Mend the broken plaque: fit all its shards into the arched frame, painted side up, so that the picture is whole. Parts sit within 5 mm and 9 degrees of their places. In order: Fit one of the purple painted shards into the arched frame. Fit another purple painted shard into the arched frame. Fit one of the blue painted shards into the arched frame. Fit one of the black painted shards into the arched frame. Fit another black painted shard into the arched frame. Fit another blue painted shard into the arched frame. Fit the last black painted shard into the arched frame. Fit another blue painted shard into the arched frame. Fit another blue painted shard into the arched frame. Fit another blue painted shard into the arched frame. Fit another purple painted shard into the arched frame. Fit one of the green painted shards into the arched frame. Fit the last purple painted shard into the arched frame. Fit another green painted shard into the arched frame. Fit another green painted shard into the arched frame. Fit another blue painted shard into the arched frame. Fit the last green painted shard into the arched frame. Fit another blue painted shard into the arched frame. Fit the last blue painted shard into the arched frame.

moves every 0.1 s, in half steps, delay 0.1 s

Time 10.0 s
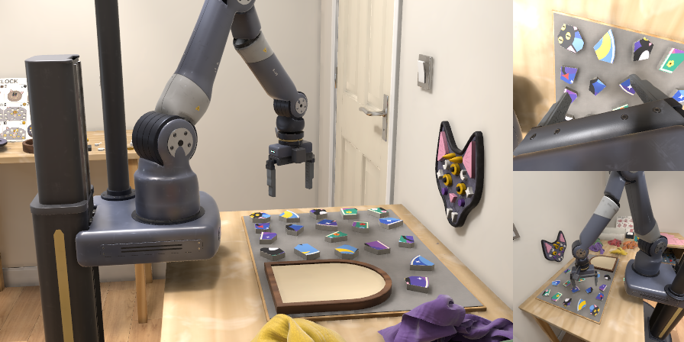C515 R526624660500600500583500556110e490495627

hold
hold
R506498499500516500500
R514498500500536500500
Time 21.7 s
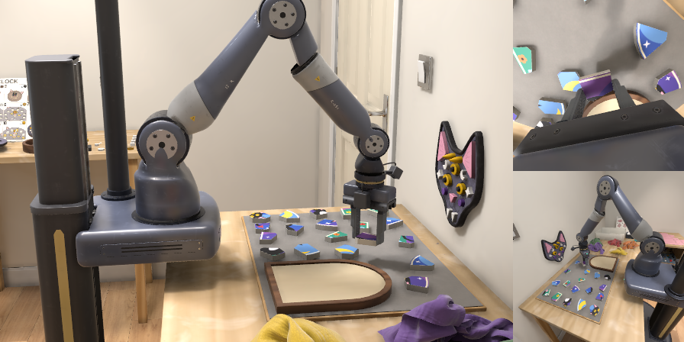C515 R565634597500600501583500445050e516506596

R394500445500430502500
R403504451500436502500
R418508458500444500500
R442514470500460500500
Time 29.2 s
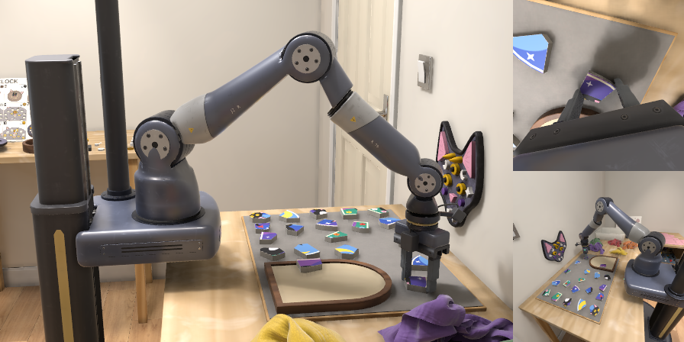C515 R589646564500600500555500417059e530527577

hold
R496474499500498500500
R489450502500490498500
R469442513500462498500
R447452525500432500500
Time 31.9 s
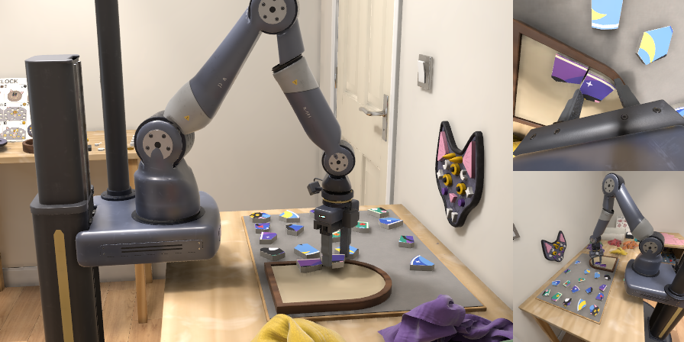C515 R548641584500600500565500576059e513505588

R498504500
R498504500
R496502501
R496502501
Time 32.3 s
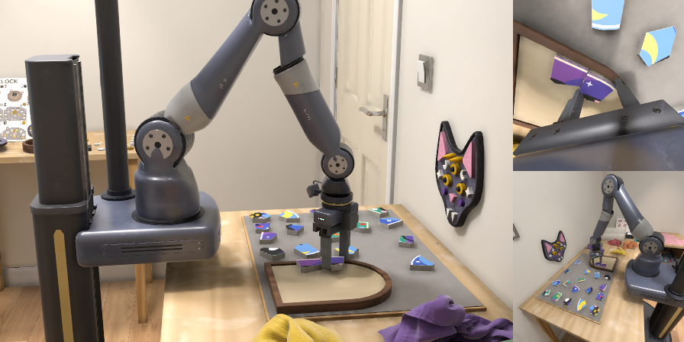C515 R547642584500600500565500576059e514505588

R498502502
hold
hold
hold
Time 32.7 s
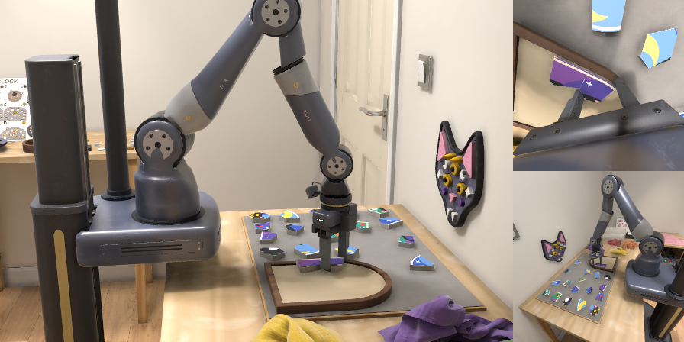C515 R547643585500600500565500576059e515506588

R498500498500500500510
R498500498500500500506
hold
R500498500
R499488506
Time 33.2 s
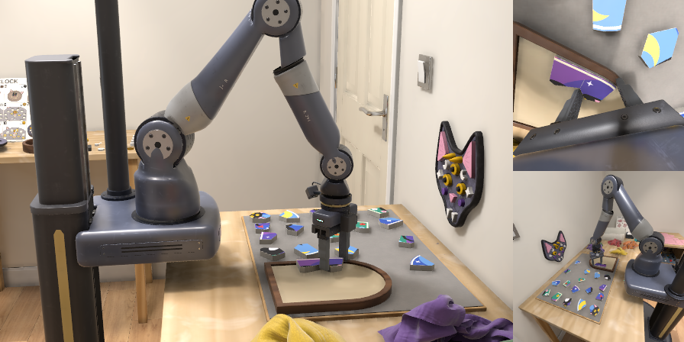C515 R547643584500600500565500576065e515506588

R499468516
R500462545500496498500
R503470588500492500500
R506484617500490500500
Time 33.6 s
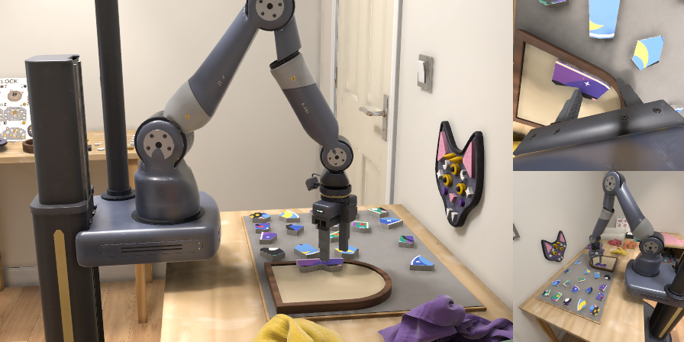C515 R547638589500600500564500576065e511502591

R506494629502490500500
R506498631502490500500
R506500631502490500500
R506500631502488500496
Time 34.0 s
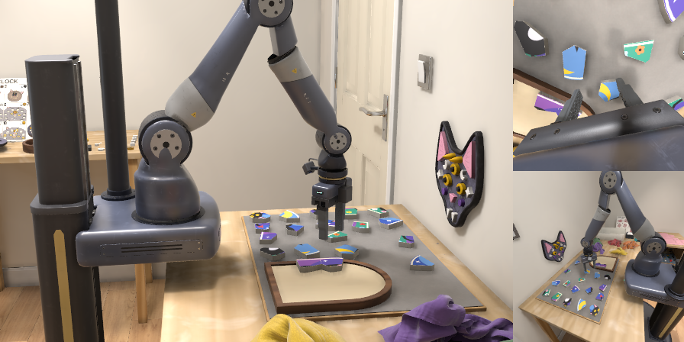C515 R548636616500600500559500581065e510502607

R508500631502488500500
R507504625500490500500
R505512614500492500500
R503520588502494498500
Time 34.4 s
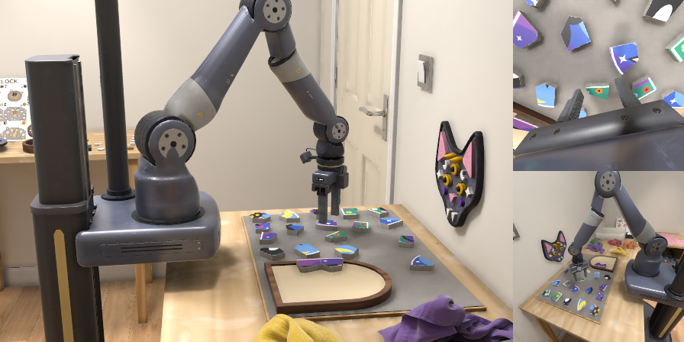C515 R550636644500600499552501586061e509506623

R503526555502496498500
R501520529502496500500
R500510510502498500500
hold
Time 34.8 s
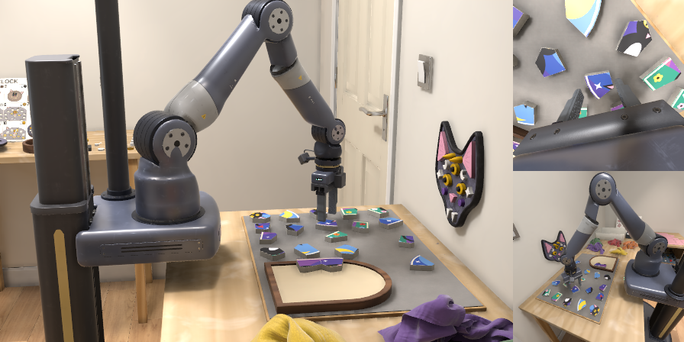C515 R550641658500600500548500588061e510512632

hold
hold
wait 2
R501498496
hold
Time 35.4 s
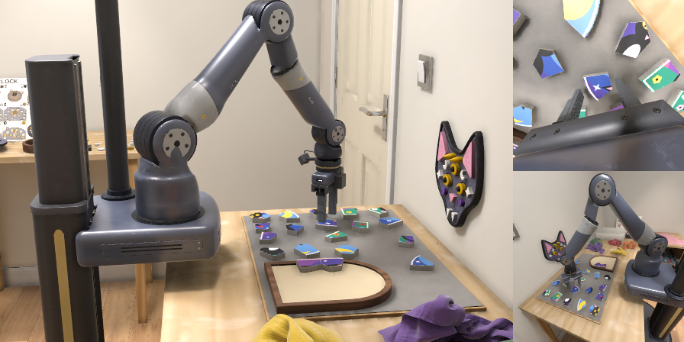C515 R550641658500600500548500588061e511512632

hold
hold
R498506498
R498514498
R498518500
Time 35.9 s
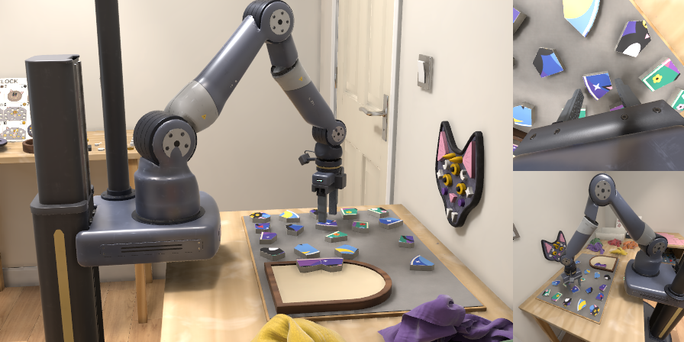C515 R550642658500600500548500588061e511512632

R498518500
R498514498
R500510498
hold
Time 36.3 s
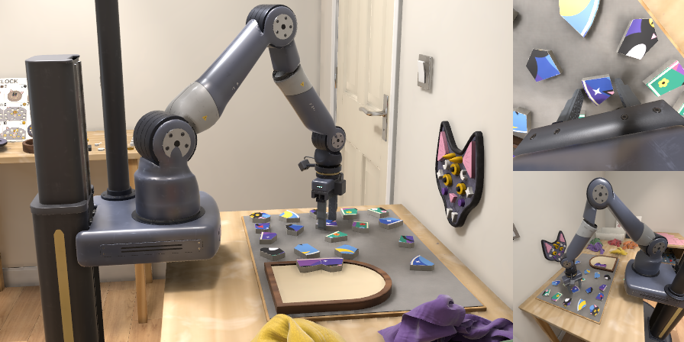C515 R550646658500600500548500588061e513515633

hold
R498498498500500500483
hold
hold
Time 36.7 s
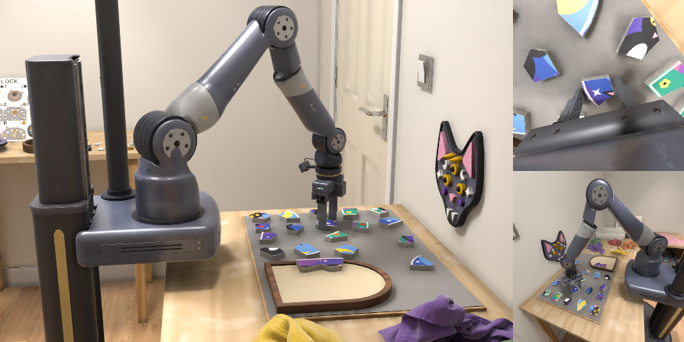C515 R550647658500600500548500588054e513516633

hold
hold
R498498500500500500495
hold
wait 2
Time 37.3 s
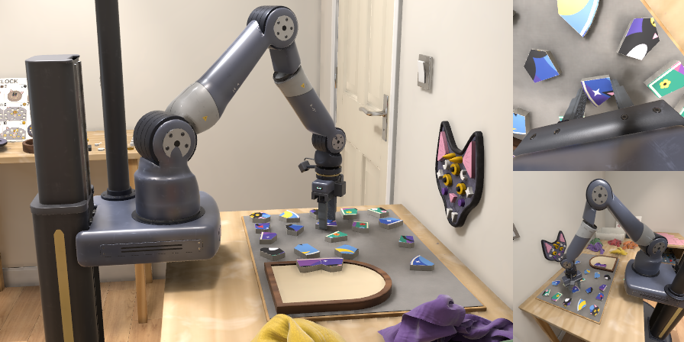C515 R550647658500600500548500588047e513516634

R501474496500502500500
R500450490500510500500
R501442468500538500500
R504450442500568500500
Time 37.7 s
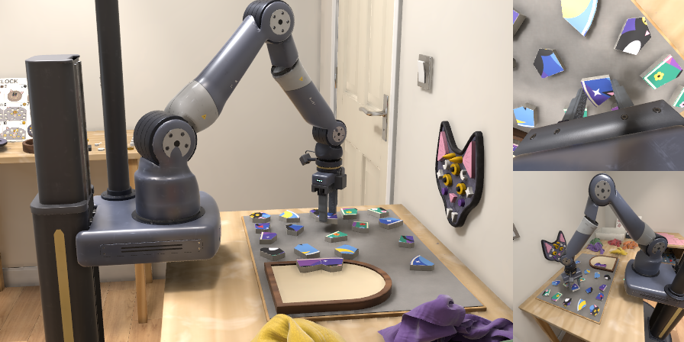C515 R551640657500600500554500584047e511512632

R505470426500586500500
R504486419500594500500
R506496420500598500500
R506498418500598500500
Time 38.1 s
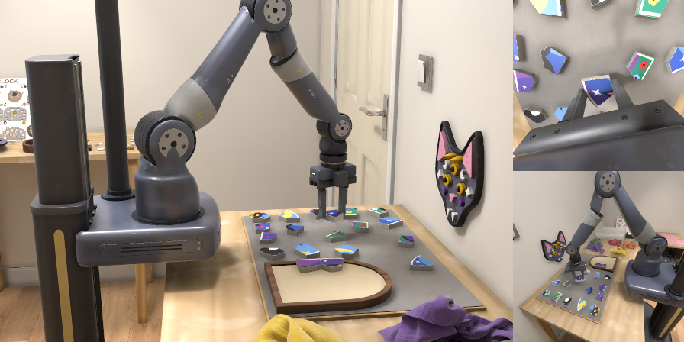C515 R552634641500600500594500534047e509506622

R506500418500598500500
R504500417500600500500
R506498420498598500500
R506498420498598500500
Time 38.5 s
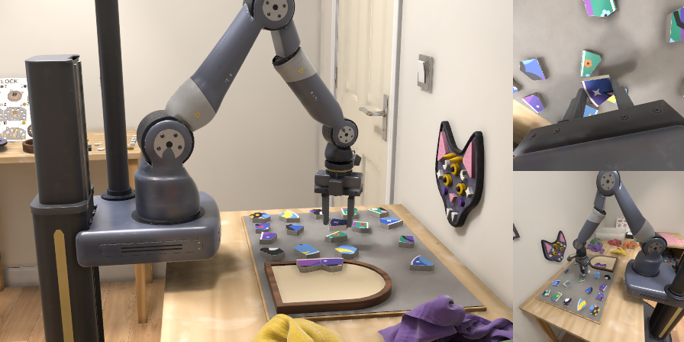C515 R554635624500600501592500461047e511504612

R506498420500598500500
R506498420500598500500
R506500420500598500500
R506500420500598500500
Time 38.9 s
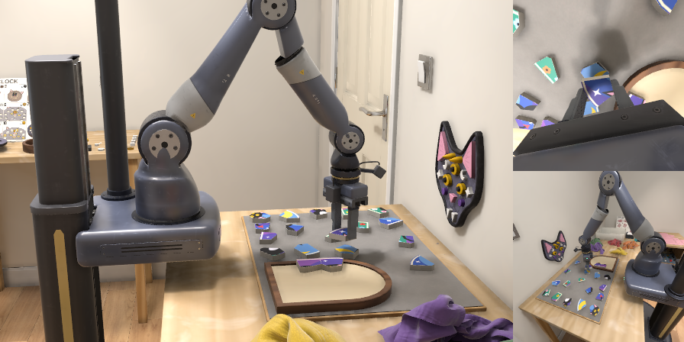C515 R555634606500600500542500409047e512503602

R506498420500598500500
R505498422498598500500
R504504428498590500500
R505510438500578500500
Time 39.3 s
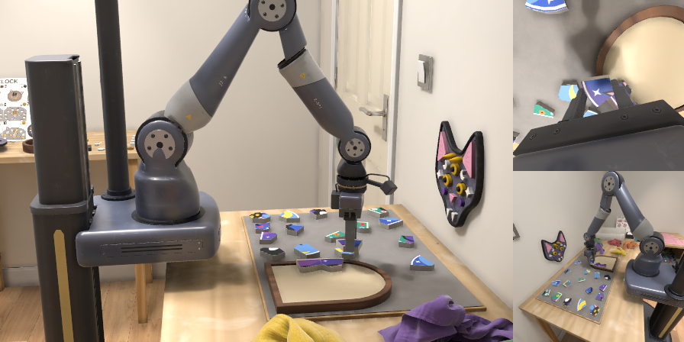C515 R557635589500600500470500405047e512503592

R504514454500556500500
R501516470500536500500
R500510486500518500500
hold
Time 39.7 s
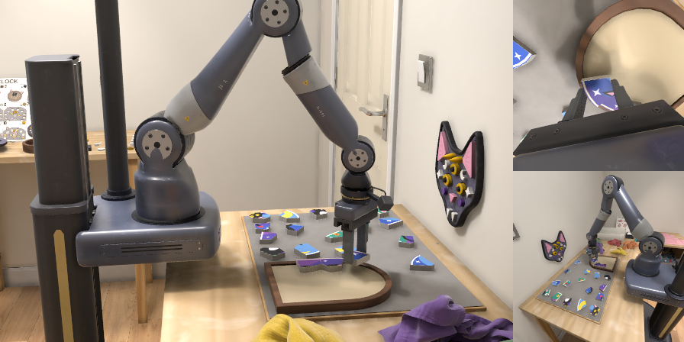C515 R558638580500600500437500422047e515506586

hold
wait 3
R498500502
hold
hold
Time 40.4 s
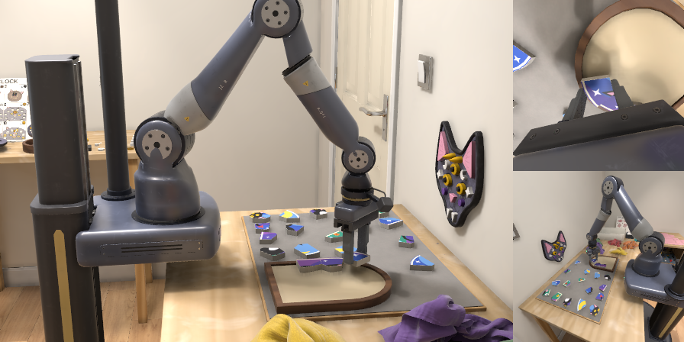C515 R558638580500600500437500423047e515506586

hold
R498502500
R498506500
R498510500
R500512500
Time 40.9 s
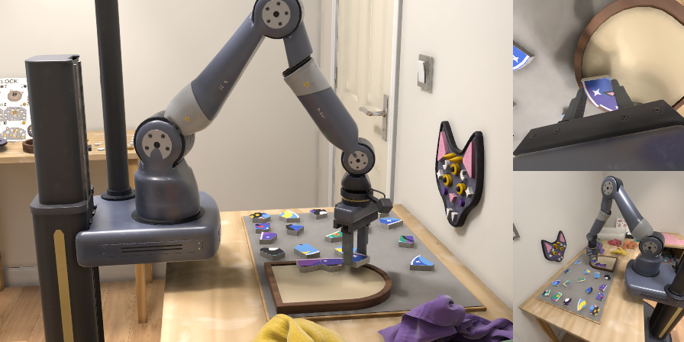C515 R557639580500600500437500423047e516507586

R498510502
R496508501
R496506501
R498506502
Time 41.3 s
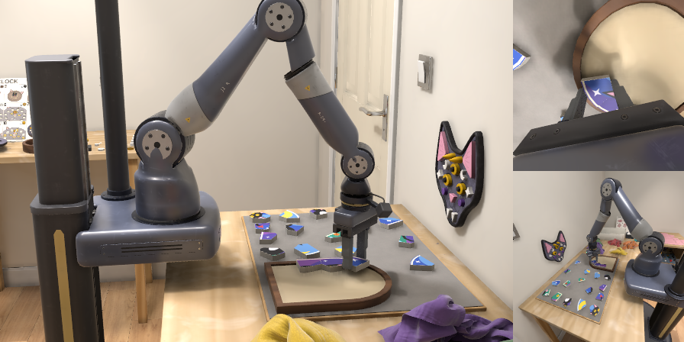C515 R557641580500600500437500423047e517508586

R499504504
R499502504
R498502502
R498502500
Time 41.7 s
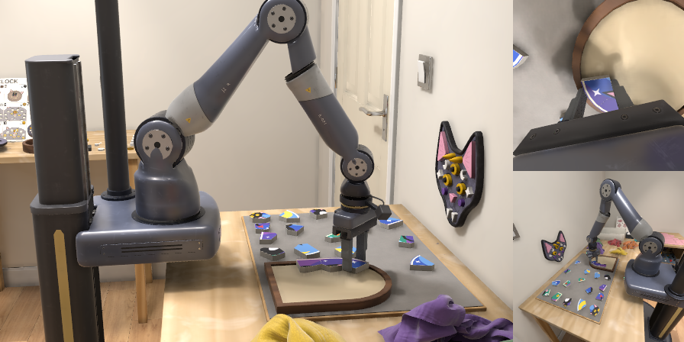C515 R557643581500600500437500423047e518509586

hold
hold
hold
R498498500500500500510
R498498500500500500505
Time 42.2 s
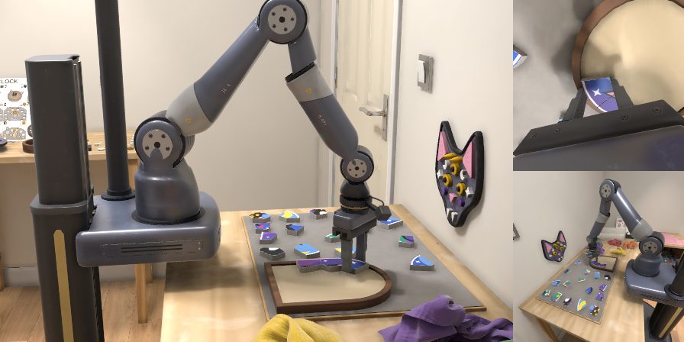C515 R557643581500600500437500423047e518509586

hold
R500500500
R497490504500498500500
R492470511500494500500
R480462533500480500500
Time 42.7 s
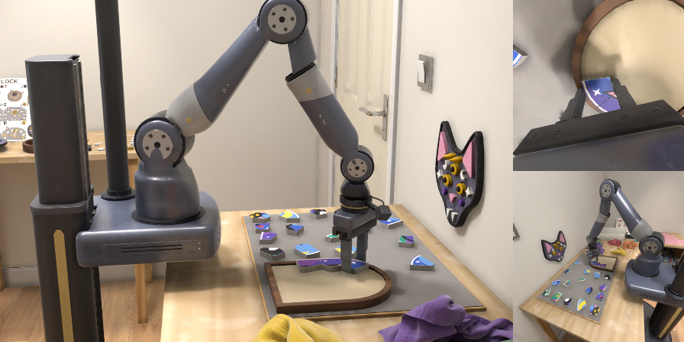C515 R557642581500600500437500422052e518509586

R462470567500462500500
R448482593500446500516
R442492604500440500500
R439498605500440500500
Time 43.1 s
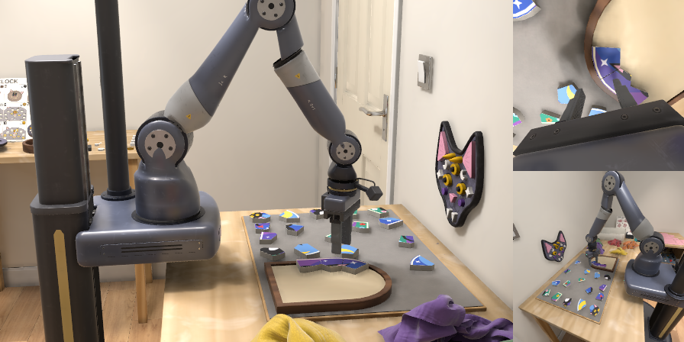C515 R550636594500600500459500409058e511502594

R439498607500438500500
R439498607502436500500
R441500606502438500500
R441500606502438500500
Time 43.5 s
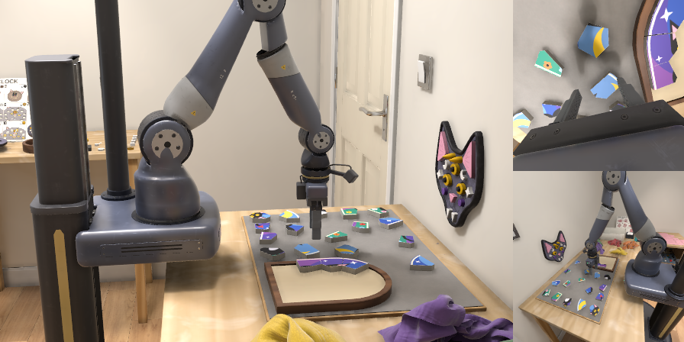C515 R537636618500600499504499400068e505499609

R441500606502438500500
R441500606502438500500
R441500608502438500500
R441500608500438500500
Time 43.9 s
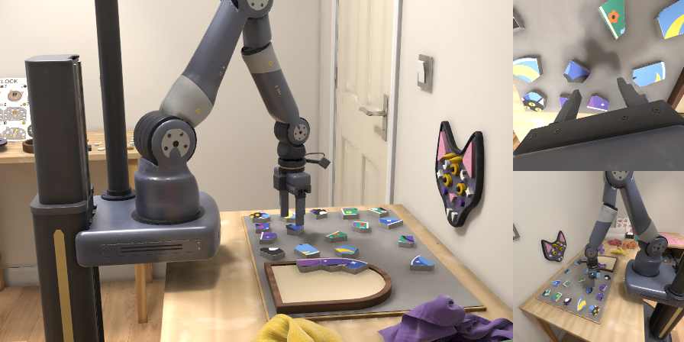C515 R524636641501600500549500413068e498498623

R441500608500438502500
R446504600502442502500
R452514589502448500500
R462522571502458500500
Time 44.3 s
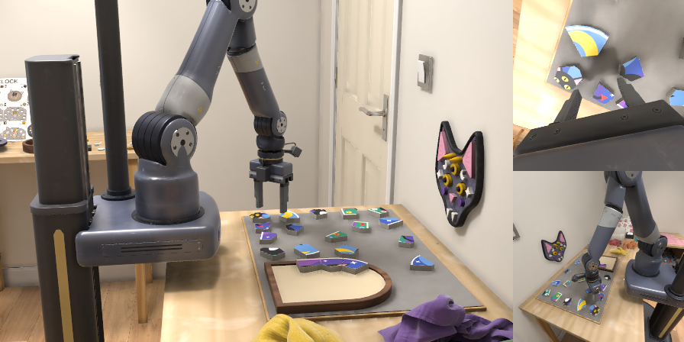C515 R512636663500600499582499443068e489500637

R474526546502474500500
R488520522502488500500
hold
hold
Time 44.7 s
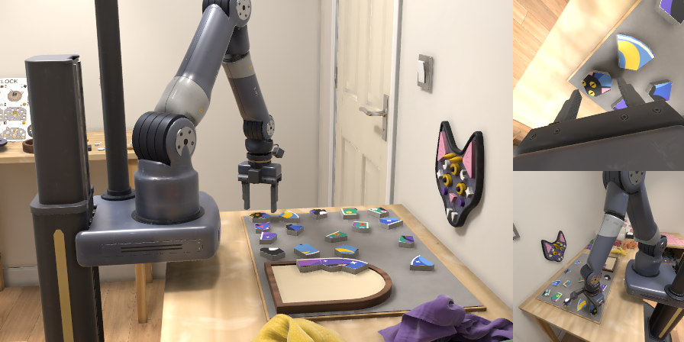C515 R505641674500600500593500462068e487505646

R500498498500500500500
hold
hold
hold
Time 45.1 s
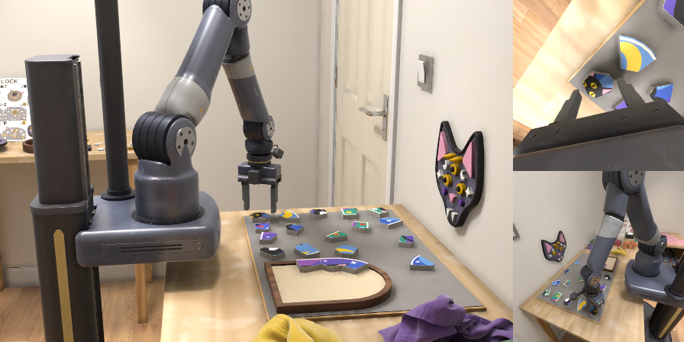C515 R505641675500600500593500463068e487505646

hold
R501500496
hold
hold
R500498498
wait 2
R500504500
R500512500
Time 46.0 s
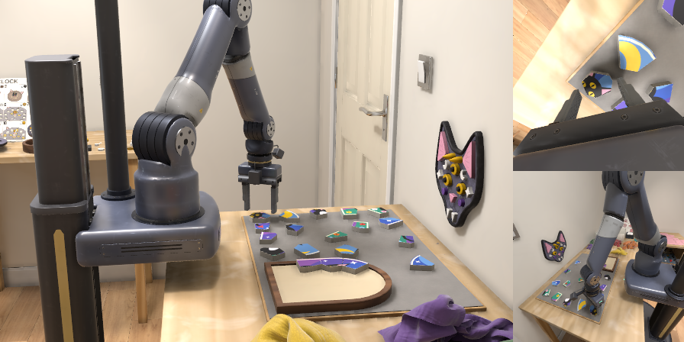C515 R506642674500600500593500463068e487505646

R500518498
R498520498
R498516498
R500510498
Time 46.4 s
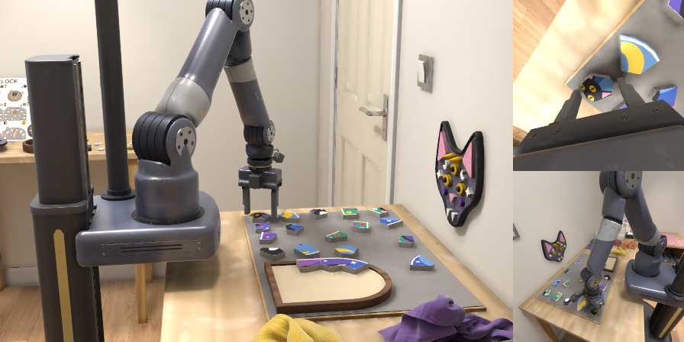C515 R506645674500600500593500463068e489507648

R500504498
hold
R498498498500500500484
hold
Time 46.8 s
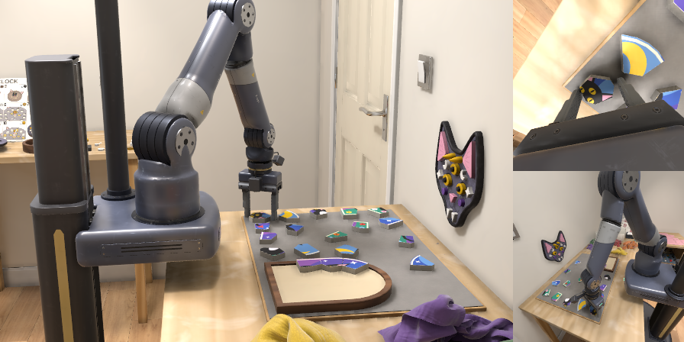C515 R506647674500600500593500463068e489509649

hold
hold
hold
R500500498500500500495
hold
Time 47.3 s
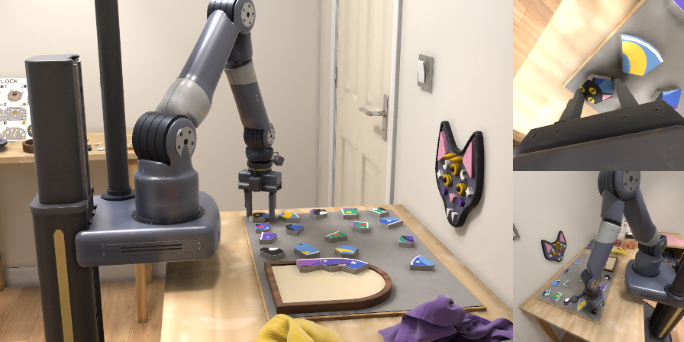C515 R506647674500600500593500463056e489508649

hold
R501474496
R504450489
R518442452502498500500
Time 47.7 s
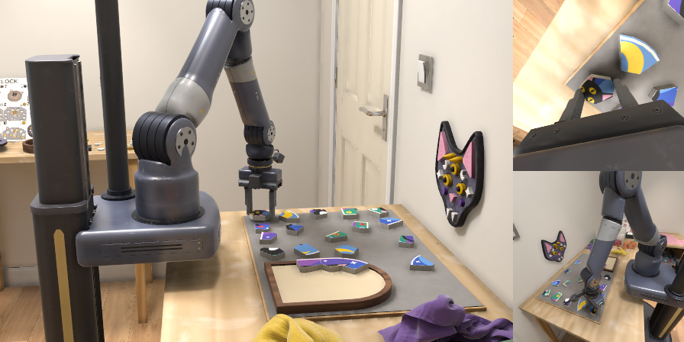C515 R506643674500600500593500463055e489507648

R535450415500496500500
R545470390500494500500
R549488380500494500500
R549496379498494500500
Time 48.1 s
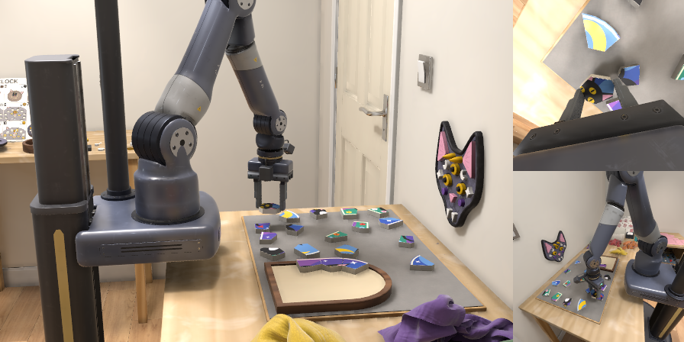C515 R514634655500600501594500466055e490498633

R549498379498494500500
R549500377498494500500
R551500379498494498500
R551500379498494498500
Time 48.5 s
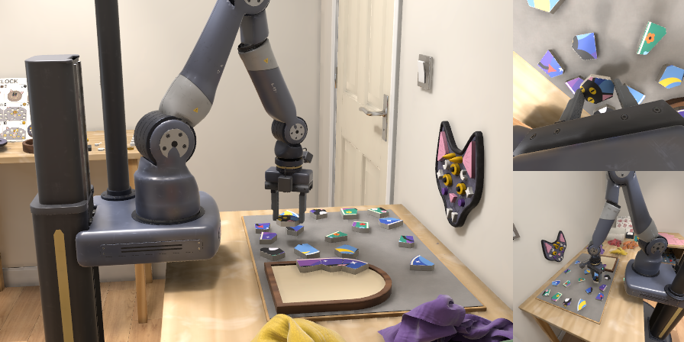C515 R525634630500600501595501470055e497496618

R551500377498494500500
R551500377498494500500
R552500375498494500500
R551500377498494500500
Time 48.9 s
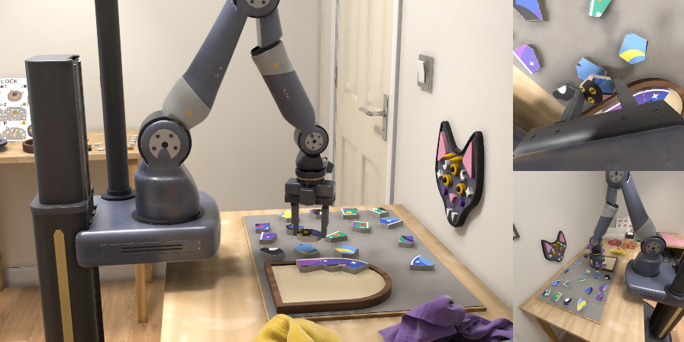C515 R536634603500600501596500474055e503497602

R551502381
R548506386498496500500
R541510402498494500500
R531514428
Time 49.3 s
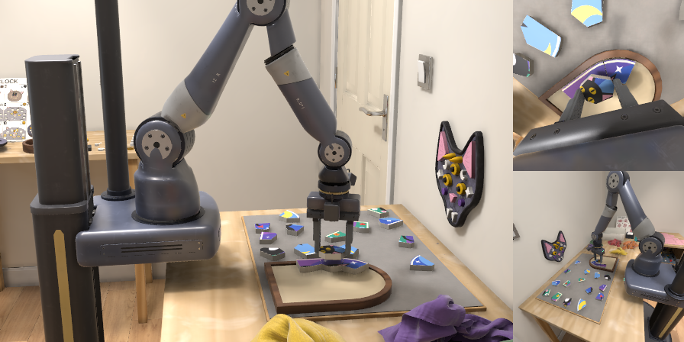C515 R547635579500600500597500477055e508500586

R520518453
R510512479
hold
R500500500
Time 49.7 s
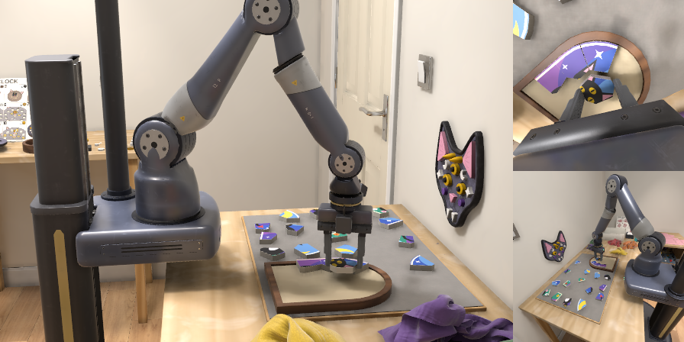C515 R550638570500600500598500478055e512504580

hold
hold
hold
R498498502
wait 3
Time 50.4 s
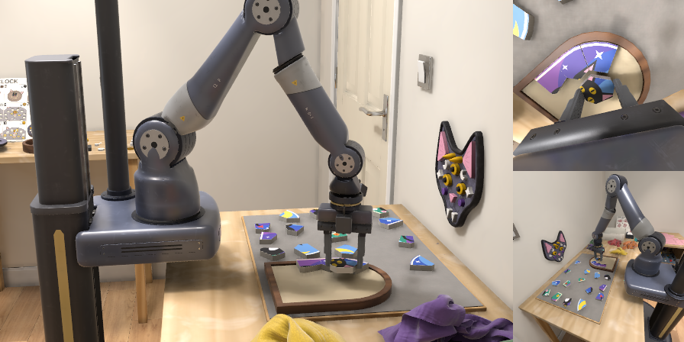C515 R550638570500600500598500478055e512504580

R496504501
R491508503
R493510503
R498512500
R502510500
